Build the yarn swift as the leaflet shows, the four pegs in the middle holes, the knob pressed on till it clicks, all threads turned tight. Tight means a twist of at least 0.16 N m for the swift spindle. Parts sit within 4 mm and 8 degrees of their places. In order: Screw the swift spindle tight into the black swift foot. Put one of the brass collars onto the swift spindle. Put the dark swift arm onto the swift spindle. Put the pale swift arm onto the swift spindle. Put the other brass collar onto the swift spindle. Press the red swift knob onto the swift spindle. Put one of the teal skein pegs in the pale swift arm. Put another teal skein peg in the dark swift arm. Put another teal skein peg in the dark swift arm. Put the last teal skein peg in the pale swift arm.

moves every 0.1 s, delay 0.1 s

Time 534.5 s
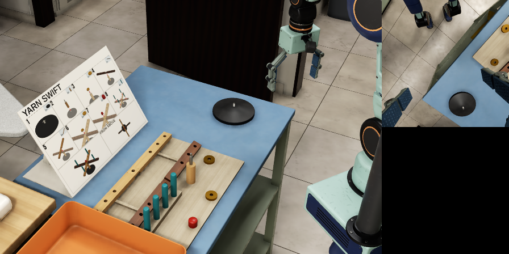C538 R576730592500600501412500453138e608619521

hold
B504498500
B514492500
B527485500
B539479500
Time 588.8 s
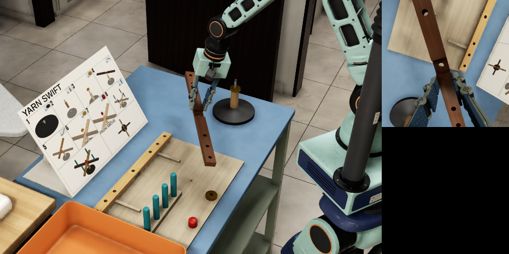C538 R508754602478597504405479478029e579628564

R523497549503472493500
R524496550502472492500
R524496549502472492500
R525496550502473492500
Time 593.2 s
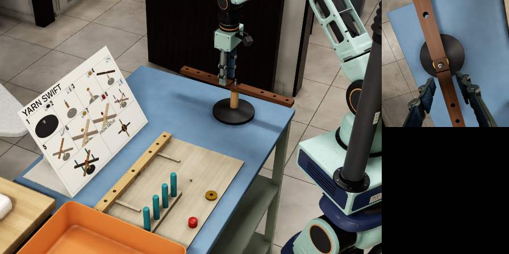C538 R531760652500600500450500413046e579643593

R472485467500514500500
R465502460500521500500
R462512456500525499500
R461514456500527499500
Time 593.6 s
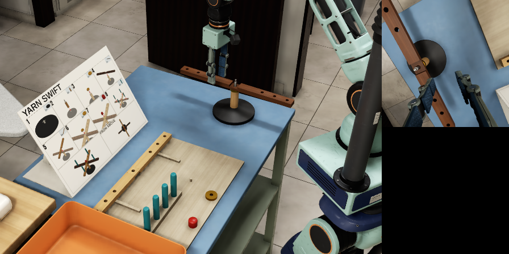C538 R518756637500600500431500428046e571641584

R461514455500528500500
R463513457500527500500
R463513456500527500500
R462514456500528500500
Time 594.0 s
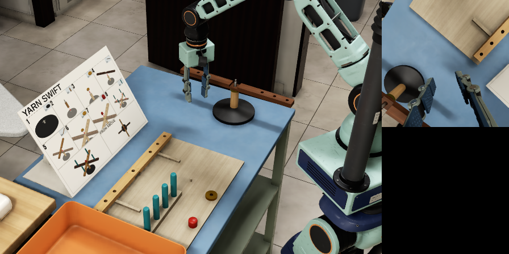C538 R501762617501600500407501462046e560645574

R461514456500528501500
R463513458500527500500
R463513457500527500500
R461514455501528500500
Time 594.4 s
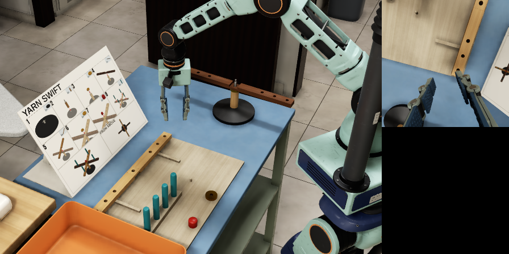C538 R486767601501600500400501498046e551650565

R461514456501527501500
R463514458500524501500
R466516461500518501500
R470520465500510501500
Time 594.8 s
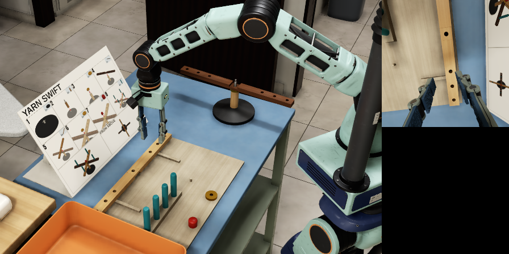C538 R469773581500600500407500538046e541661553

R480520477500504501500
R492517490
R498510498
hold
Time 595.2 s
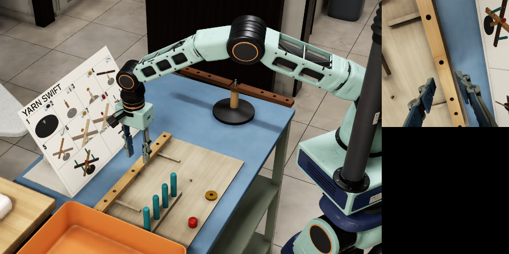C538 R460781570500600500411500546046e535671548

hold
hold
hold
R501509501500501500500
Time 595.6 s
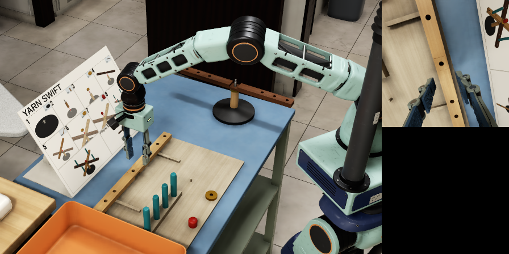C538 R460782570500600500411500546046e535671548

R501518501
R501520501
R500515500
R501508500
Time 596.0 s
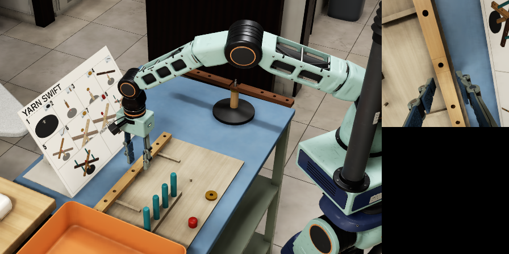C538 R461788571500600500412500547046e534674549

R500503500
hold
hold
R500500500500500500460
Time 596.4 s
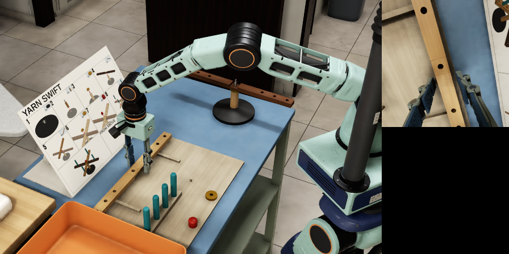C538 R461791571500600500412500547046e533676549

R500500500500500500460
R500500500500500500460
R500500500500500500467
hold
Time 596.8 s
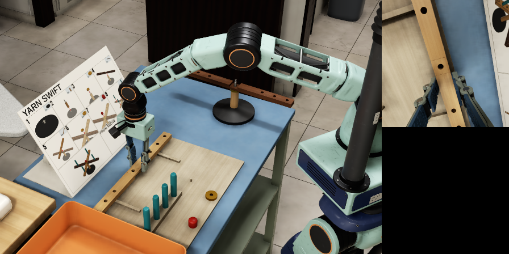C538 R461791571500600500412500547029e533676549

hold
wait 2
R500498500
R500489500
R501476501
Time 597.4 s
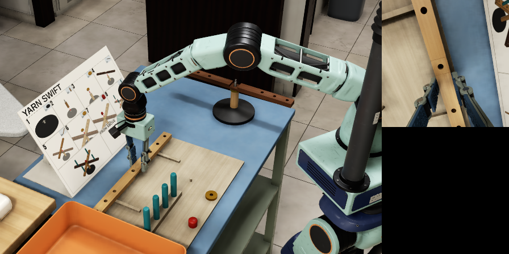C538 R461790571500600500412500547029e534674548

R504461504
R509452509
R519452519
R528459529
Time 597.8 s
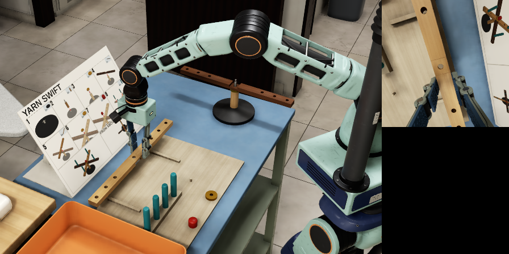C538 R463775573499600500412499547029e538665549

R535469538
R539480541
R541487543
R542491544500501499500
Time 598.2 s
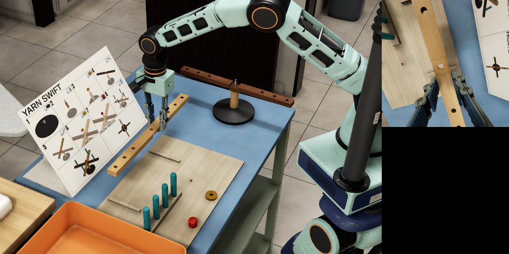C538 R477761588499600500412499547029e548650554

R542493544
R542494544
R542494544500501500500
R542493544
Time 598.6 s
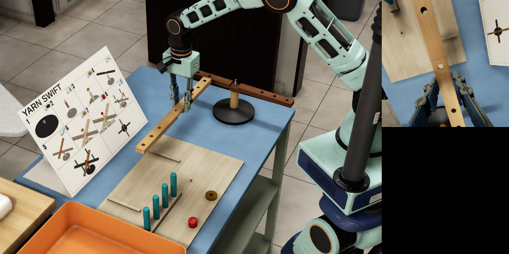C538 R496758607500600500412500548029e557643563

R542493544
R542494544500501499500
R541494544
R542494544
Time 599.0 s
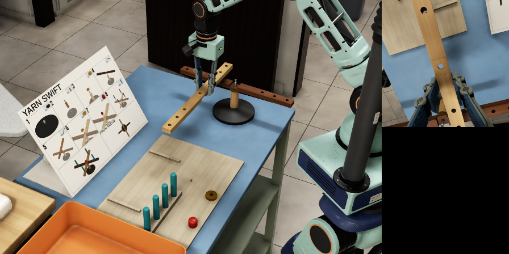C538 R514755627500600500413500549029e565639572

R542493544500501500500
R540495542
R538502539
R533509534
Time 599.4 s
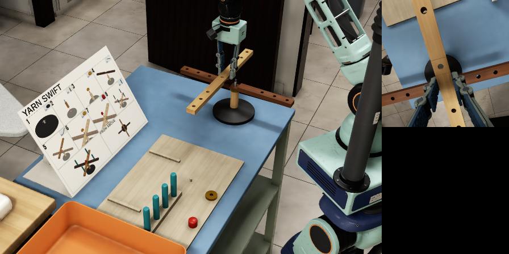C538 R533753646500600500413500549029e572639581

R519515520
R506517508
R500511501
R500504499
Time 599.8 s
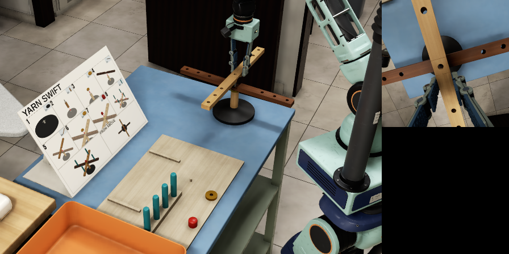C538 R542759656500600500413500550029e574643589

R500500499
hold
hold
R501501500
R503504501
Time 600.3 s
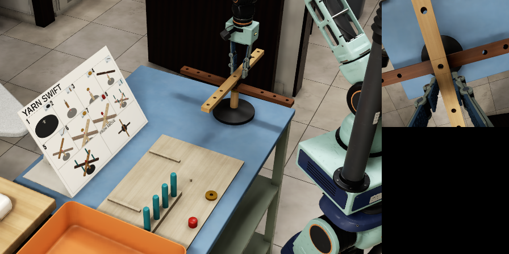C538 R542760656500600500413500550029e574643588

R502509501
R501513500
R499510499
R499505499
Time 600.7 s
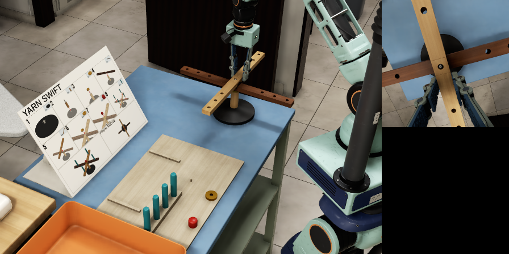C538 R543763656500600500413500550029e573644590

R499504499
R499505500
R500506500
R500506500
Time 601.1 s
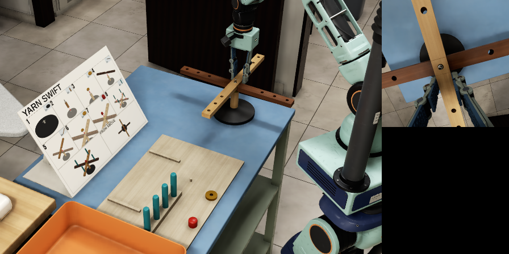C538 R543766656500600500413500549029e572645590

R500504500
hold
hold
R500500500500500500523
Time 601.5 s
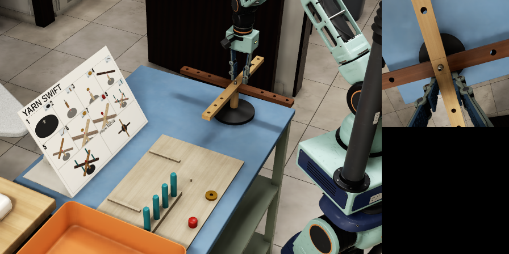C538 R543768656500600500413500549029e572646591

hold
hold
hold
hold
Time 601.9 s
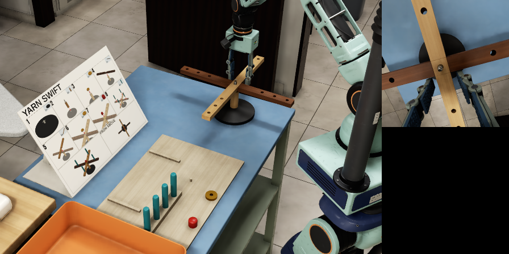C538 R543768656500600500413500549052e572646591

hold
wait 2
R500498500
R500489500
R500478498
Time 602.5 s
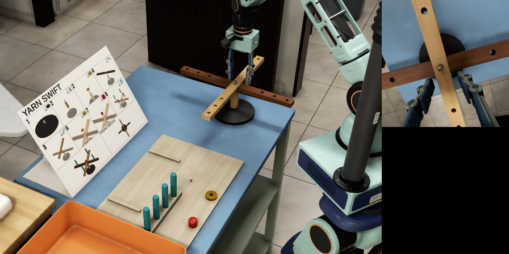C538 R543767656500600500413500549052e572646591

R498467489
R494465476
R490478460500499500500
R487494446
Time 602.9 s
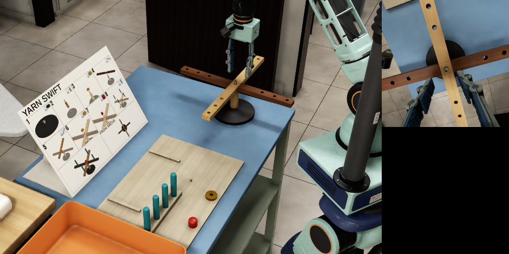C538 R541753649500600500413499549052e575639584

R486504441
R486507440
R487508441499499499500
R487507442
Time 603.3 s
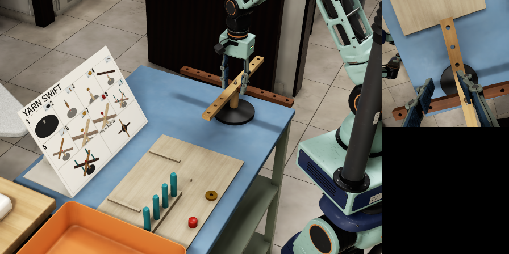C538 R534756620500600501412500548052e577630567

R486507441499499500500
R487507441
R487507440
R486507441500499500500
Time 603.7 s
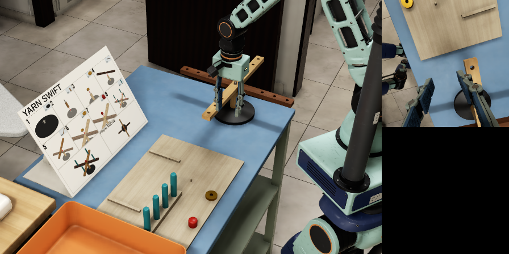C538 R529758597500600500412500547052e578627558

R486507442
R486508441499499500500
R486509441499499500500
R487512443
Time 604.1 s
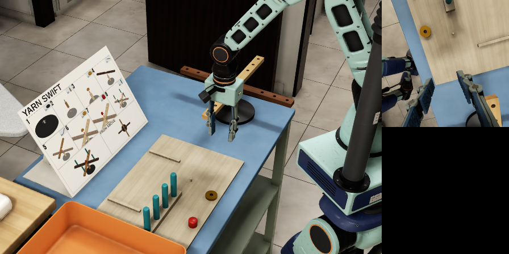C538 R522762567500600501411499546052e576626546

R488519445499499500500
R489528451
R491538462
R494543475
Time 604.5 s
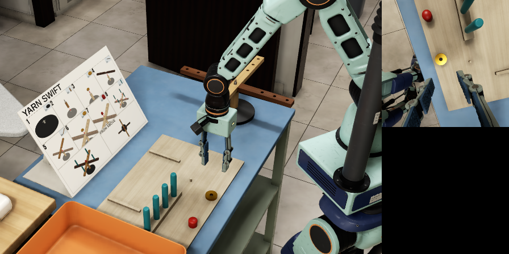C538 R518772547500600500411500545052e570630539

R497536488
R499525496
R499511500
hold
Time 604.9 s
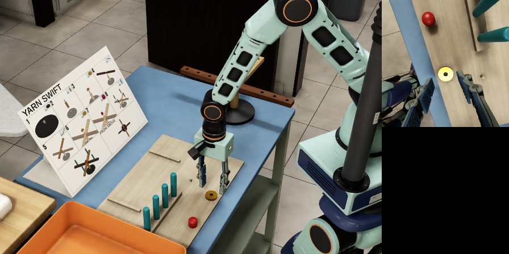C538 R516786543500600500411500545052e558638536

R500500500500500500500
hold
hold
R500508500
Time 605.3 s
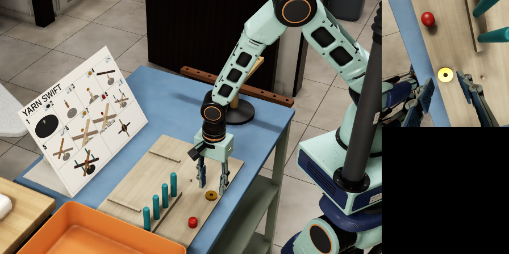C538 R516786542500600500411500545052e558639536

R499515499
R498516499
R499512500
R500507500
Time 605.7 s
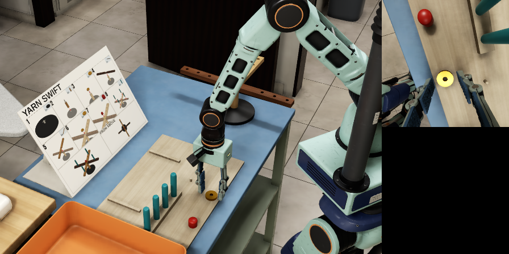C538 R516792542500600500411500545052e553643536

hold
R500500500
hold
R500500500500499500460
R500500500500499500460
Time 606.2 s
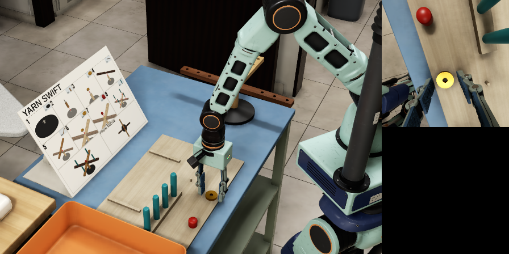C538 R516793542500600500411500545052e553644536

R500500500500500500460
R500500500500500500460
hold
hold
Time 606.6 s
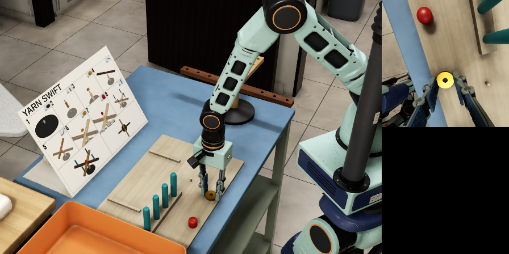C538 R516793542500600500410500544033e553644536

hold
hold
R500498500
R500489500
R501477502
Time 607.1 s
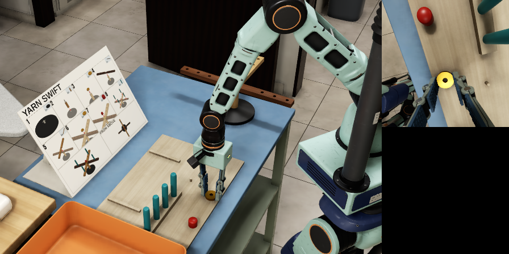C538 R516793542500600500410500544032e553643536

R503464510
R504455520
R507458534
R510467546
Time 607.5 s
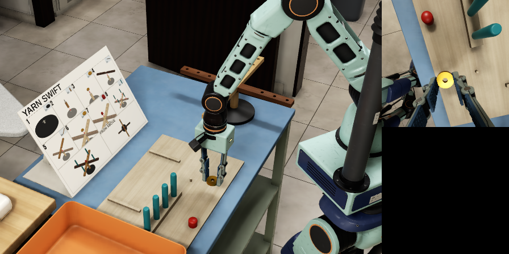C538 R517775548499600500410499544032e567631540

R512477554
R513483558
R513487559
R512487559
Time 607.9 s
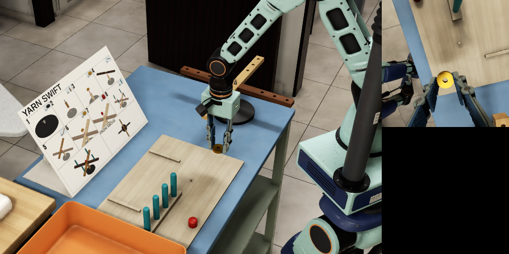C538 R522766569500600499410500545032e573628548

R512487558
R512487558
R512488559
R512488559
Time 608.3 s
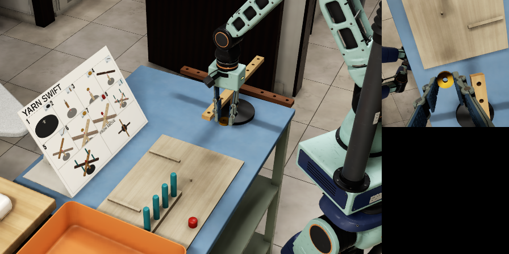C538 R527761595500600500410500544032e576628558

R512487558
R513487559
R513488559
R512488559
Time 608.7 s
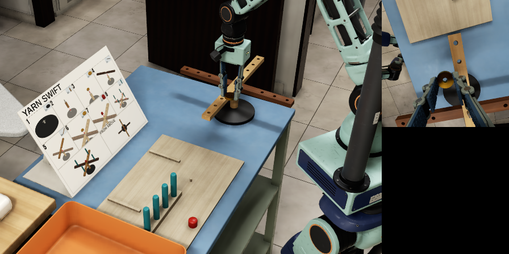C538 R533755621500600500410501544032e577630569

R512492556
R511499549
R506509532
R502515513
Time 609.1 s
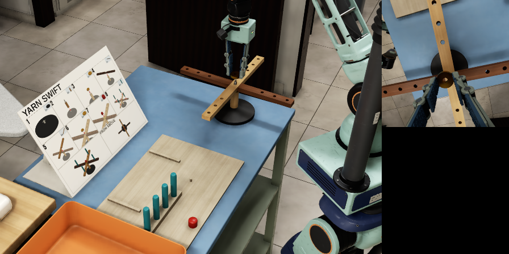C538 R538752646501600500410501545032e576636581

R500511503501500501500
hold
hold
hold
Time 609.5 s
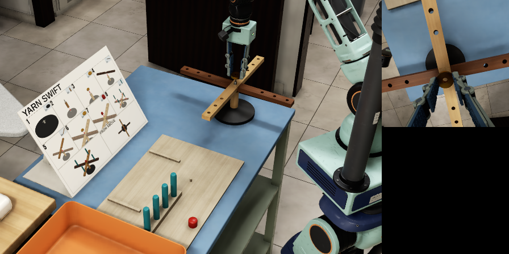C538 R539756649500600500410500545032e575639584

R500505500
R500510500
R500513500
R500512500
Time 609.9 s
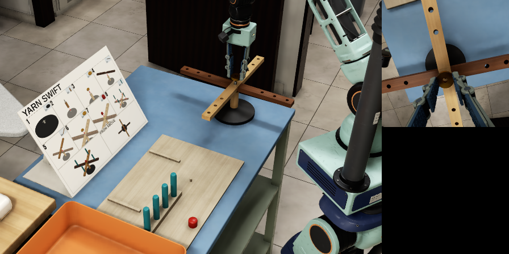C538 R539759649500600500410500544032e574640585

R500511500
R500510500
R500506500
hold
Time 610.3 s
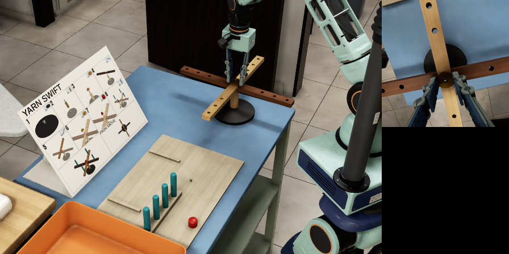C538 R539764649500600500410500544032e573642587

hold
R500500500500501500513
hold
R500500500500500500500
